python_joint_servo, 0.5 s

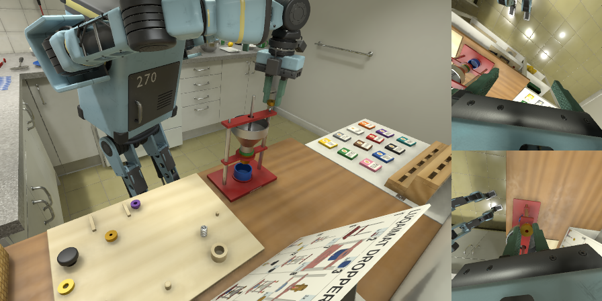R joints 124 5 -100 56 -69 95 -36, 561 -39 259, 0 0 -100, 100 -8 0, 25. L joints 122 40 -70 105 113 -115 73, 389 190 349, 0 0 -100, 0 100 0, 110. Torso joints 491. Base. Camera 730 -638 488, -37 74 -56, 87 49 6
right.servo_j([2.159, 0.092, -1.747, 0.974, -1.205, 1.653, -0.625])
right.gripper.move(0.025)
left.servo_j([2.122, 0.697, -1.229, 1.839, 1.978, -2.007, 1.278])
left.gripper.move(0.110)
torso.move(0.491)
base.move(0.000, 0.000, 0.000)

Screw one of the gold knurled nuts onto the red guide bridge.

right.servo_j([2.142, 0.100, -1.753, 0.998, -1.216, 1.631, -0.614])
right.gripper.move(0.017)
